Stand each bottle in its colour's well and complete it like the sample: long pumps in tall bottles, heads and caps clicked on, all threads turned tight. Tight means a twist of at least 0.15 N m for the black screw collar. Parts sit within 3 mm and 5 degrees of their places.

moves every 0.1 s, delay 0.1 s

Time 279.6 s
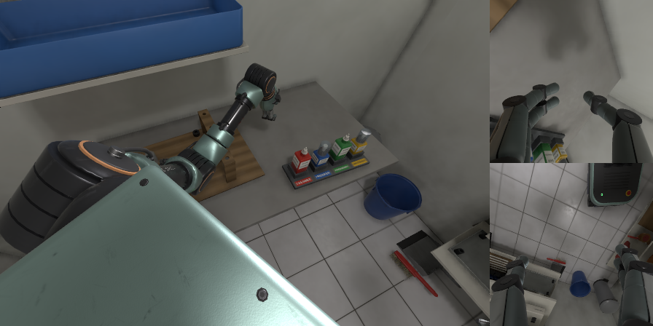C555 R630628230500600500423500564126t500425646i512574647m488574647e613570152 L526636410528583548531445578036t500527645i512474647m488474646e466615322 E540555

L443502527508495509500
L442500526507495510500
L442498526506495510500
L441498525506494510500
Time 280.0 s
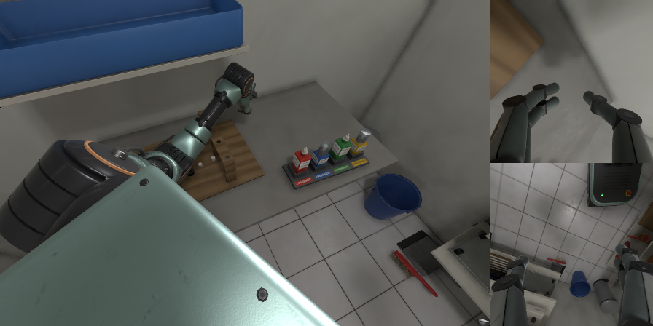C555 R630628230500600500423500564126t500425646i512574647m488574647e613570152 L502637421513580558533441574036t500527645i512474647m488474646e451612325 E540555

L442497522505494509500
L441497520504494509500
L440498517502494509500
L440500512499494507500
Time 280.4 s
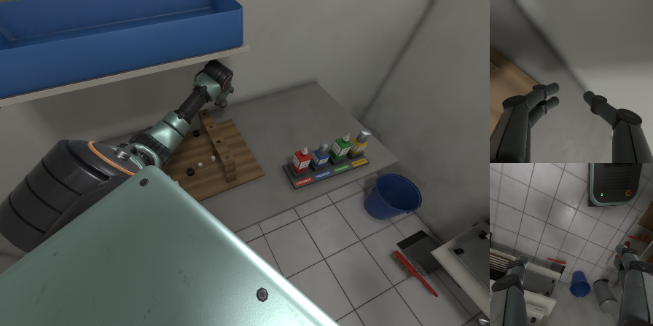C555 R630628230500600500423500564126t500425646i512574647m488574647e613570152 L477636431498577564535441573036t500527645i512474647m488474646e438607327 E540555

L438504505495492505500
L439508496491489502500
L446514483486484496500
L455520471480478489500
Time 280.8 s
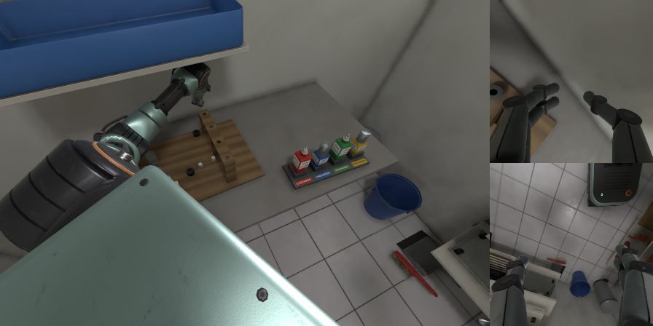C555 R630628230500600500423500564126t500425646i512574647m488574647e614570152 L452639432486582555527450582036t500527645i512474647m488474646e426599329 E540555

L472526460476472482500
L488530454474469477500
L500531457476468474500
L505526467480471476500
